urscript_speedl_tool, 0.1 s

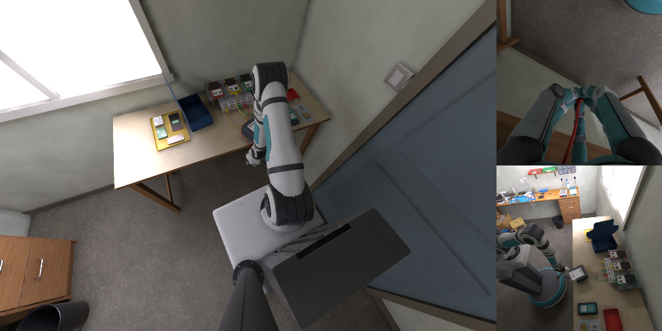R 27 965 544, -13 95 29, -99 -13 -4, 5, tips 0 -9 145, 9 -3 145, 7 9 147, -6 9 145, -11 -4 146. Base. Camera 1696, 0 89 46, 100 0 0

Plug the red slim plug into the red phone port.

speedl(in_tool([-0.008, 0.005, -0.015, 0.00, 0.00, 0.00]), a=5)
rq_move(209)
set_thumb([0.000, 0.000, 0.000])
set_index([0.000, 0.000, 0.000])
set_middle([0.000, 0.000, 0.000])
set_ring([0.000, 0.000, 0.000])
set_little([0.000, 0.000, 0.000])
set_base([0.000, 0.000, 0.00])
